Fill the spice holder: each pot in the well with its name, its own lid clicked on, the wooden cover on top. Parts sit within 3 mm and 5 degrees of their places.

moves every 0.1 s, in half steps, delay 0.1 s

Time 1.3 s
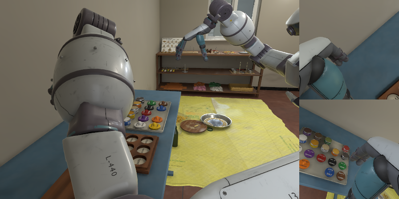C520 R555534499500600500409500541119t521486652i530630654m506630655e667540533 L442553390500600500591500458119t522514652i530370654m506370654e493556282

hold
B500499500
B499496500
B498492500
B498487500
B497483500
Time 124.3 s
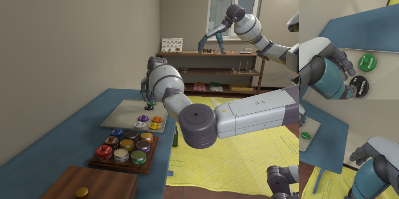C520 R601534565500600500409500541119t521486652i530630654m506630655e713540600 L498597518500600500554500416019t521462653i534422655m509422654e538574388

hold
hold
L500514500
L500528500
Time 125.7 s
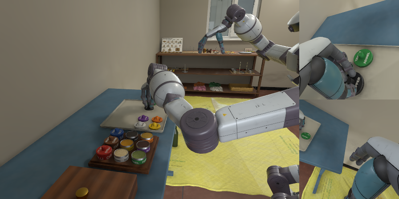C520 R601534565500600500409500541119t521486652i530630654m506630655e713540600 L498604518500600500554500416013t521460653i534426655m509425654e539577387

Lt500497500i500505500m500505500
Li500505500m500505500
Lt500501500i500502500m500501500
Lt501495499i499502499m500502499
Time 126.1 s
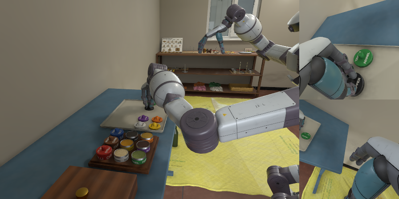C520 R601534565500600500409500541119t521486652i530630654m506630655e713540600 L498604518500600500554500416007t521458653i534431655m509430655e539577387

Lt501489497i498504498m499504498
Lt502485496i498506498m499506497
Li499506498
Lt501486496i499508498m500507497
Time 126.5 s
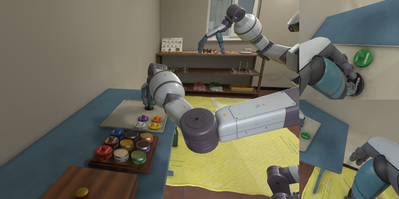C520 R601534565500600500409500541119t521486652i530630654m506630655e713540600 L498604518500600500554500416005t521456653i533431655m509431654e539577387

Lt501487496i499508497
hold
L500498500
L500480500
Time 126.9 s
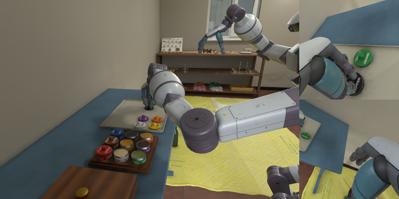C520 R601534565500600500409500541119t521486652i530630654m506630655e713540600 L498604518500600500554500416004t521456653i534432655m509431654e539577387

L499458496
L495434477
L488424453
L482432421e491466439
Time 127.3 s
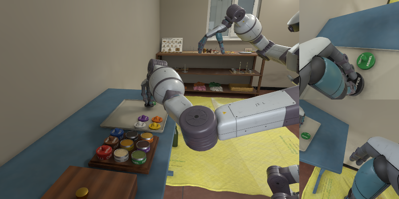C520 R601534565500600500409500541119t521486652i530630654m506630655e713540600 L498597516500600500554500416004t521456653i534432655m509431654e538574386

L479454402e496476417
L474476388
L472490384
L474496383
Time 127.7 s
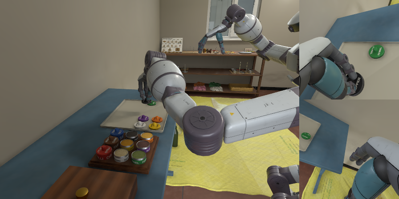C520 R601534565500600500409500541119t521486652i530630654m506630655e713540600 L494587498499600500554501416004t521456653i534432655m509431654e538570371

L474500383e519496401
L474500383e523492404
L473500382e525490407
L474502383e529492409
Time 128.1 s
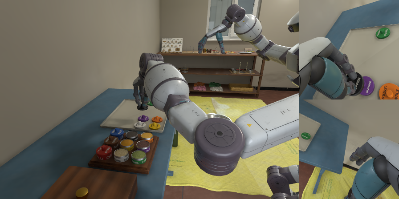C520 R601534565500600500409500541119t521486652i530630654m506630655e713540600 L489586474499600500554501416004t521456653i534432655m509431654e542569351

L474502383
L472500384
L475500385
L477502391
